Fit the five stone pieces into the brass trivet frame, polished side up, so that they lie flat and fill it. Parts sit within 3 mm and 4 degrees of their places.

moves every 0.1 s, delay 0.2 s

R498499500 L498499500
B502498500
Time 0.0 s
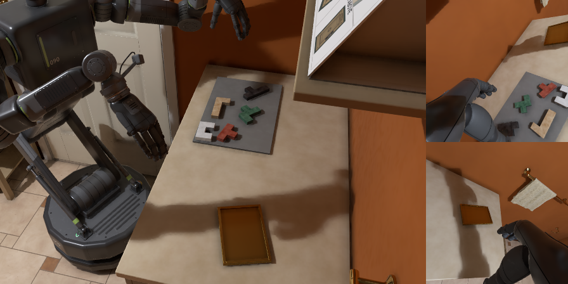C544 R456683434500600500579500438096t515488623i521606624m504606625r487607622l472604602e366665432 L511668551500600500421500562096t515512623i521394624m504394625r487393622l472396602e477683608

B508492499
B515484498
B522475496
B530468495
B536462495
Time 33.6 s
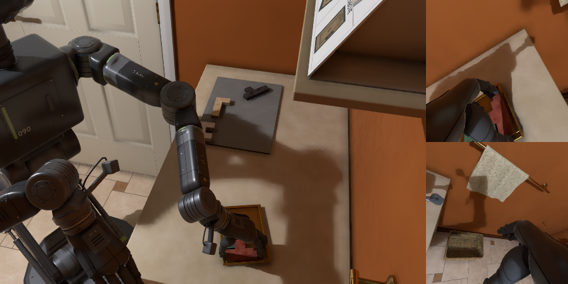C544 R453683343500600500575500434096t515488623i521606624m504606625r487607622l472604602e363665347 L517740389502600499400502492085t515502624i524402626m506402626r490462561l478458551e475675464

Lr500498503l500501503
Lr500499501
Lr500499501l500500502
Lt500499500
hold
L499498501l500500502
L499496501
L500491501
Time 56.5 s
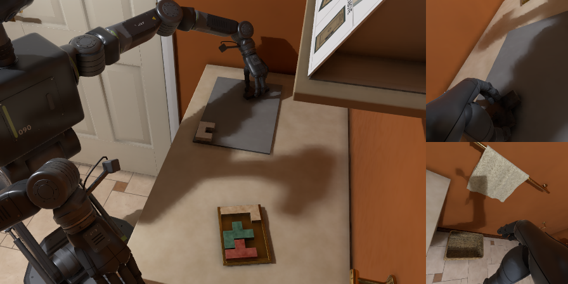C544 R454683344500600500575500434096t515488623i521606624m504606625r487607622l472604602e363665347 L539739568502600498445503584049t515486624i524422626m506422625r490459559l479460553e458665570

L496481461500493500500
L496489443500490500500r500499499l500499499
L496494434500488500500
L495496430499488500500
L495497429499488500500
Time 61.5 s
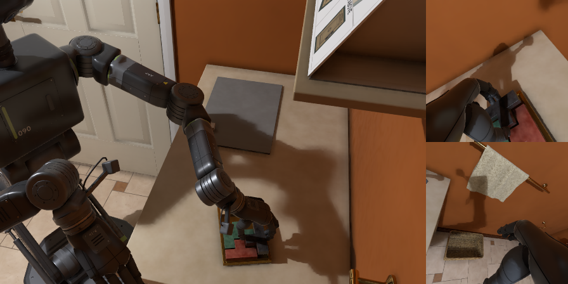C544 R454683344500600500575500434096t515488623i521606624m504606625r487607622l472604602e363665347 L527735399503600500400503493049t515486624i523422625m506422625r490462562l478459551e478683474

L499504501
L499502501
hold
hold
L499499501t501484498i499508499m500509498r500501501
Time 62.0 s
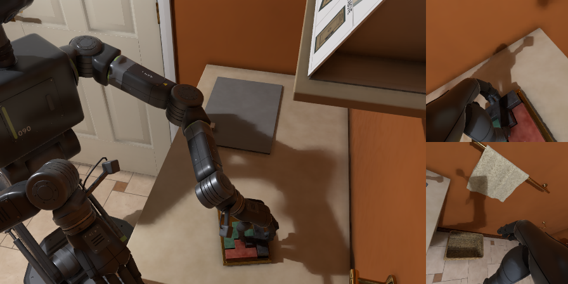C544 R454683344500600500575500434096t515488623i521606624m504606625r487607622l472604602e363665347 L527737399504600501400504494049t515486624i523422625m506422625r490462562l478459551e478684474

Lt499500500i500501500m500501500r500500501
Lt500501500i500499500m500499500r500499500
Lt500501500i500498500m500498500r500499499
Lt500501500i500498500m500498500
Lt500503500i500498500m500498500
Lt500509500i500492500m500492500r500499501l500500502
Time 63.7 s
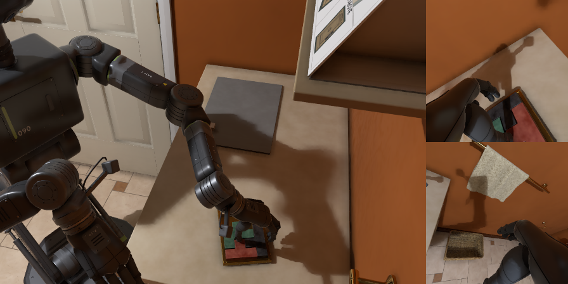C544 R453683344500600500575500434096t515488623i521606624m504606625r487607622l472604602e363665347 L527737399504600501400504494069t515496625i523412626m506412626r490460566l478460558e478684474

L499487501
L499487501
L499491501
Lt500501500
hold
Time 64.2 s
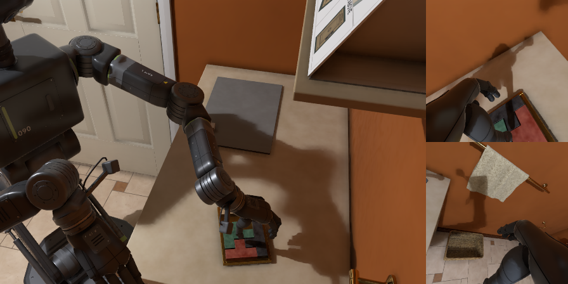C544 R454683344500600500575500434096t515488623i521606624m504606625r487607622l472604602e363665347 L527733399504600501400504494067t515494624i523412626m506412626r490460566l479460560e479682474

hold
L496498509499497500500t500506500i500494500m500494500
L493498519499493500500t500511500i500489500m500489500
L489498536500488500500t500513499i500490500m500487499
L484498548500484500500t500508500i500494500e511503535
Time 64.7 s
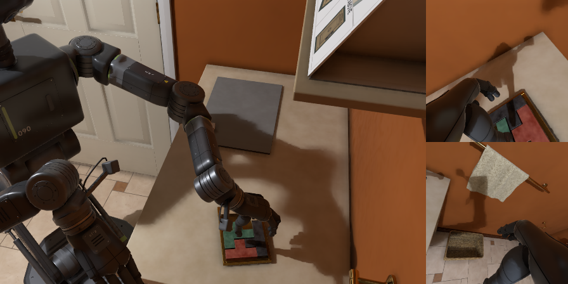C544 R454683343500600500575501434096t515488623i521606624m504606625r487607622l472604602e363665347 L526732401504600500400504491074t515497625i523409626m506409626r490460566l479460560e479682475

L481498559500481501500t500504500i500496500m500496500e511503543
L479498565500479501500e508505546
L477497569500477501500e505506547
L477497568500476501500e503500546
L477498568500476501500e504486546
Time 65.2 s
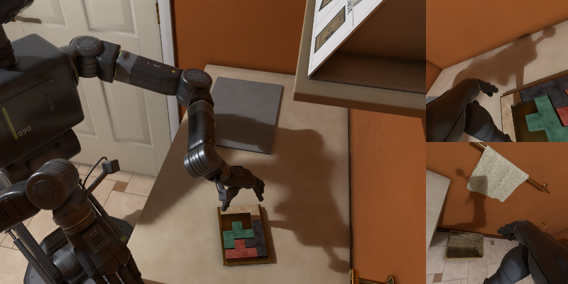C544 R454682344500600500575500434096t515488623i521606624m504606625r487607622l472604602e363665347 L518732428504600500408504461096t515508624i524398626m506398626r490460566l479460560e484684494

L477497568500477501500e503474547
L477497569501477501500e501469547
L477497569501476502500e497468545
L476498569501476502500e492476546
L477497568500476501500e486486548
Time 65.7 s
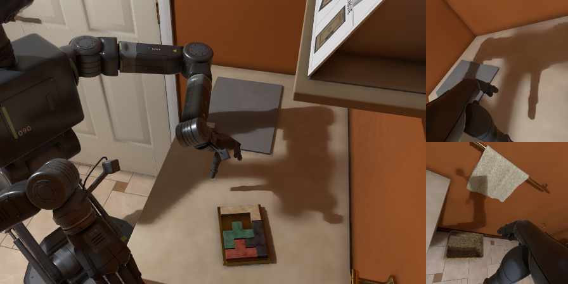C544 R454683344500600500575500434096t515488623i521606624m504606625r487607622l472604602e363665347 L507731462503600501431503428095t515508624i524398626m506398626r490460566l479460560e486677519

L477498567500477501500e481491551
L477498567501477501500e477490552
L478500561501479501500e476491545
L481502553501481501500
L487505537500486501500
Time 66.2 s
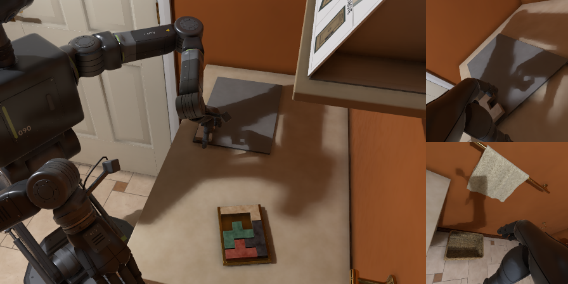C544 R454683344500600500575500434096t515488623i521606624m504606625r487607622l472604602e363665347 L496730497502600502465502406095t515508624i524398626m506398626r490460566l479460560e478668545

L492506523500492501500
L495504510
L498501503501499500500
hold
hold
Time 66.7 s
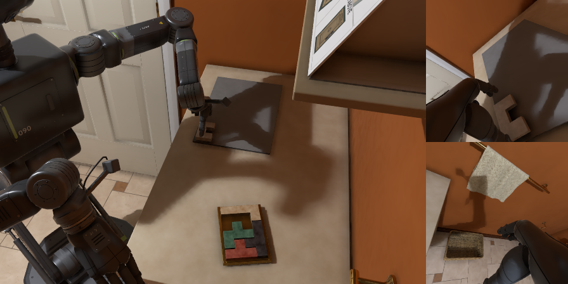C544 R454683344500600500575500434096t515488623i521606624m504606625r487607622l472604602e363665347 L492733511500600501481502402095t515508624i524398626m506398626r490460566l479460560e470667558

hold
hold
hold
L498499499
hold
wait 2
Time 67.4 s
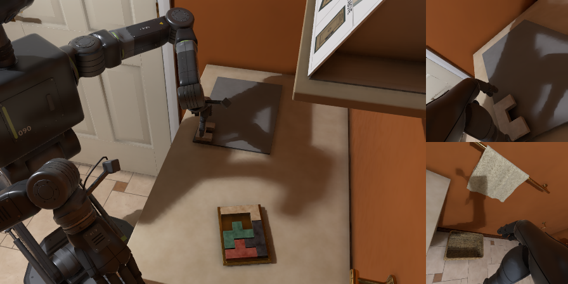C544 R454683344500600500575500434096t515488623i521606624m504606625r487607622l472604602e363665347 L492733511500600502481502402095t515508624i524398626m506398626r490460566l479460560e470667557

L498506499
L498513499
L498516500
L499513500
L499508500
hold
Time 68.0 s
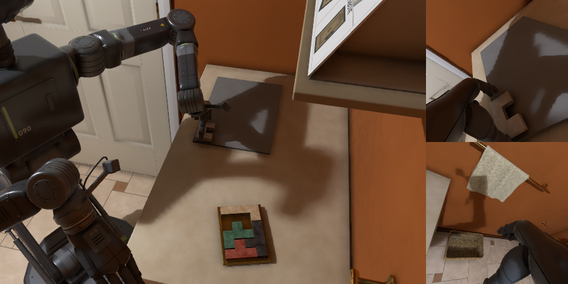C544 R454683344500600500575500434096t515488623i521606624m504606625r487607622l472604602e363665347 L492738510500600502481502402095t515508624i524398626m506398626r490460566l479460560e471668556

hold
hold
Lt500495500i500503500m500504500
hold
Lt500496500i500503500m500504500
Lt500496500i500503500m500504500
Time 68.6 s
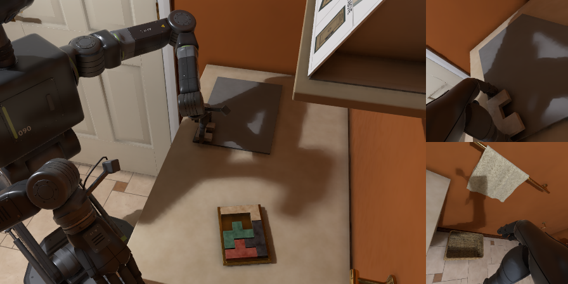C544 R454683344500600500575500434096t515488623i521606624m504606625r487607622l472604602e363665347 L492740511500600502481502402093t515507625i523399626m506399626r490460566l479460560e471668556

Lt500495500i500504500m500504500
Lm500504500
Lt500501500i500503500m500505500
Lt500495501i500501500m500502500
Lt500482501i500506501m500507500r500500498l500500498
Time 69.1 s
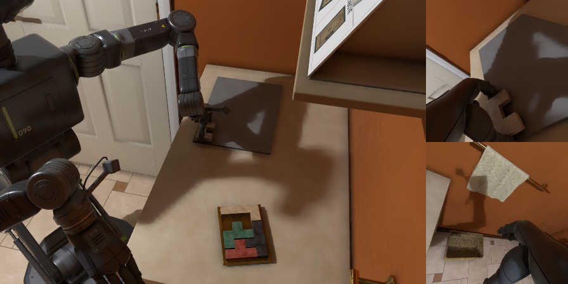C544 R454683344500600500575500434096t515488623i521606624m504606625r487607622l472604602e363665347 L492740510500600502481502402081t515501624i523405626m506405626r490460566l479460560e471668556

Lt501469499i499511501m500512499r500500497
Lt501467498i499514501m500515499l501500497
Li499515501r500500497
Lm500516499r500500497l501500498
Ll500500498
L499497500r500500497l500500498
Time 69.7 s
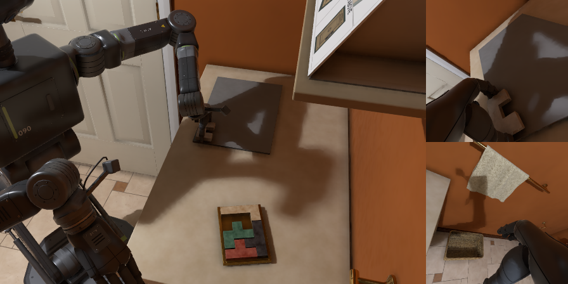C544 R454683344500600500575500434096t515488623i521606624m504606625r487607622l472604602e363665347 L492740510500600502481502402077t515498625i523406626m506406626r490460562l479460556e471668556

L499495500
L499488498500501500500r500499497l500499498
L500478494500502500500
L503476481500507500500
L509482460500515500500r499499498l500499498
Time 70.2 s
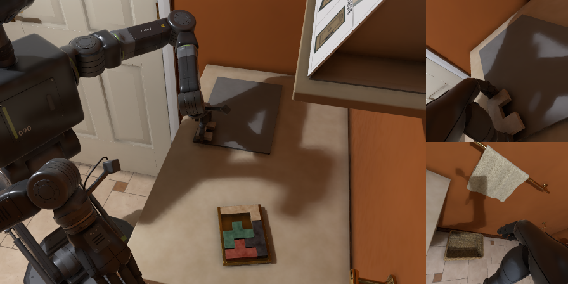C544 R454683344500600500575500434096t515488623i521606624m504606625r487607622l472604602e363665347 L492738510500600502481502402077t515498625i523406626m506406626r491460559l479460554e471668556

L514490442500522500500
L516495435500526500500e526502452
L517498432499527500500r500498499e523500450
L516498432499527499500e519499450
L516498433499527499500e515500451
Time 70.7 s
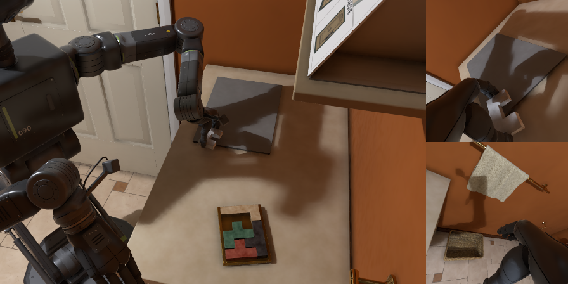C544 R454683344500600500575500434096t515488623i521606624m504606625r487607622l472604602e363665347 L497731489500600502454502411077t515498625i523406626m506406626r490458556l478458551e480669541

L516497433499527499500e511499453
L517498432500527499500e509497453
L517498432500527499500
L517499433499527500500
L517497433499527500500
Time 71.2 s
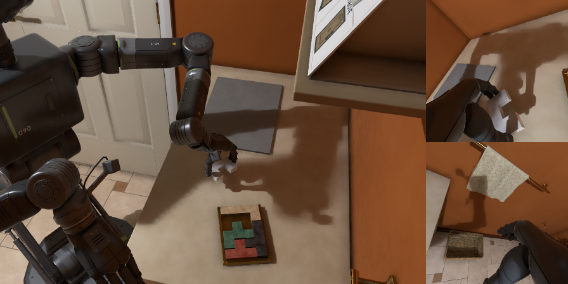C544 R454683344500600500575500434096t515488623i521606624m504606625r487607622l472604602e363665347 L506731455501600501419502442077t515498625i523406626m506406626r490457556l478458551e487668516

L516499437499525499500e498499460
L514502443499523499500e496499464
L510505458499517499500
L506510476499510499500
L503510491499505499500
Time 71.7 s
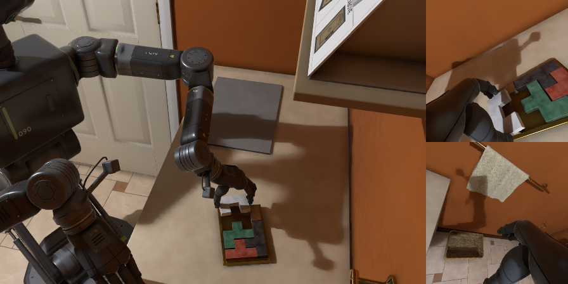C544 R454683344500600500575500434096t515488623i521606624m504606625r487607622l472604602e363665347 L514732421501600501401501483077t515498625i523406626m506406626r490457556l478458551e487668495

hold
L500500501
hold
hold
hold
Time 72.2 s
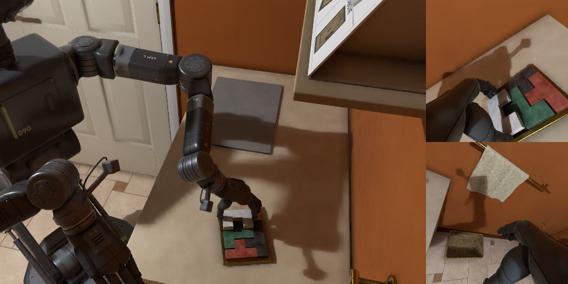C544 R454683344500600500575500434096t515488623i521606624m504606625r487607622l472604602e363665347 L515735415502600500400502493077t515498625i523406626m506406626r490457556l478458551e486670490

hold
hold
L500498502
hold
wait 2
Lt502469498r499502503
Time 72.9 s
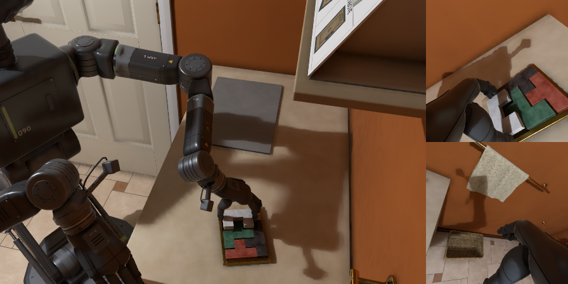C544 R454683344500600500575500434096t515488623i521606624m504606625r487607622l472604602e363665347 L516736415502600500400502493077t515498625i523406626m506406626r490457556l478458551e486670491

hold
Lr500502503
Lr500502503
Lr500502503
Lr500502502
Lr500502502
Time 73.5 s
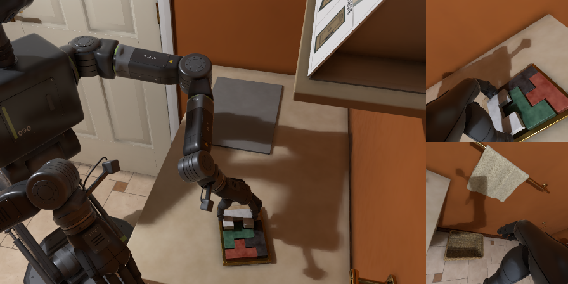C544 R454683344500600500575500434096t515488623i521606624m504606625r487607622l472604602e363665347 L516736415502600500400502493077t515498625i523406626m506406626r490460560l478458551e486670491

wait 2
L498501500
L497503500
L498504500
L499503501
hold
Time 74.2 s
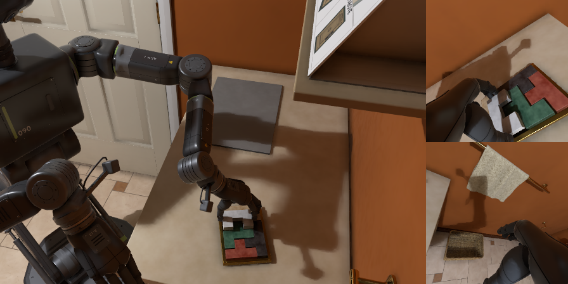C544 R454683344500600500575500434096t515488623i521606624m504606625r487607622l472604602e363665347 L515737415502600500400502493077t515498625i523406626m506406626r490462562l478458551e486670491

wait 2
L499499500t501477500i499511501m500512500r500501501
Lt500492500i500504500m500504500
Lt500501500i500499500m500499500r500499500
Lt500501500r500499499
Lt500501500i500498500m500498500
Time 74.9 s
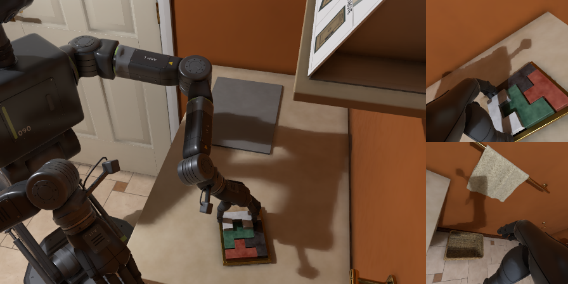C544 R454683344500600500575500434096t515488623i521606624m504606625r487607622l472604602e363665347 L515738415502600500400502493078t515499625i523406626m506406626r490463563l478458551e486671490

Lt500501500i500498500m500497500
Lt500508500i500496501m500493500r500499501l500500502
Lt500509499i500496500m500492500r500498503l500501503
Lt500507499i500496500l501502506
Li500496499r500499503
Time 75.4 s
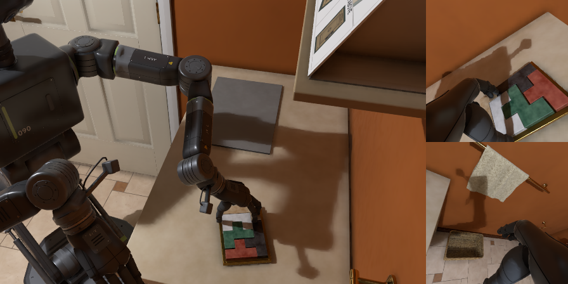C544 R454683344500600500575500434096t515488623i521606624m504606625r487607622l472604602e363665347 L515738415502600500400502493086t515503625i523402626m506401626r490462562l478458551e486671490

Ll500500503
Lt500501500r500499501l500500502
Ll500500502
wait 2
Ll500501501
hold
